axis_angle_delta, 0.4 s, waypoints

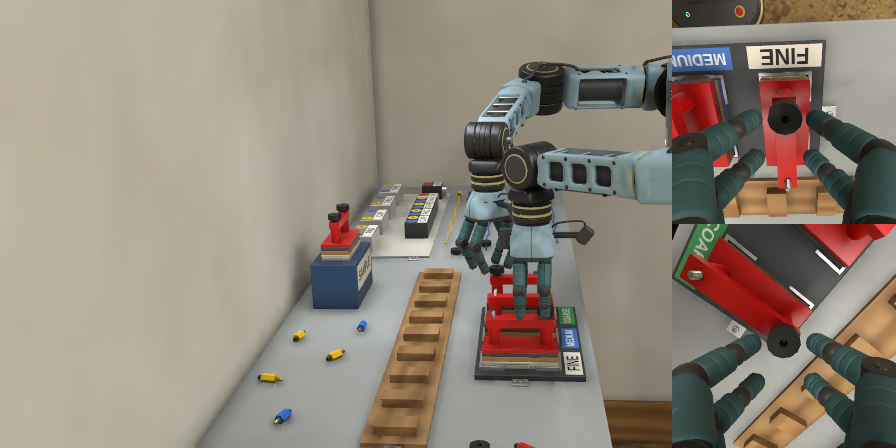R 444 85 108, 0 0 -100, 79 61 0, 34, tips 18 -25 132, 19 25 132, -19 25 131, -19 -24 131. L 373 319 106, 0 0 -100, 5 100 0, 33, tips 19 25 131, 19 -25 131, -19 -24 131, -19 25 131. Base. Camera 393 1741 596, 19 -95 -24, -98 -18 -6

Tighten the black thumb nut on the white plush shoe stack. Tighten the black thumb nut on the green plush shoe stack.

right position: 0.3 0.4 -0.1; rotation: 0.00 0.00 1.00 17.5; gripper: 3.5; thumb: 0.0 0.0 0.0; index: 0.0 0.0 0.0; middle: 0.0 0.0 0.0; ring: 0.0 0.1 0.0
left position: -0.4 1.3 0.1; rotation: 0.00 0.00 1.00 40.2; gripper: 3.3; thumb: 0.0 0.0 0.0; index: 0.0 -0.1 0.0; middle: 0.0 0.0 0.0; ring: 0.0 0.0 0.0
base: 0.0 0.0 0.0
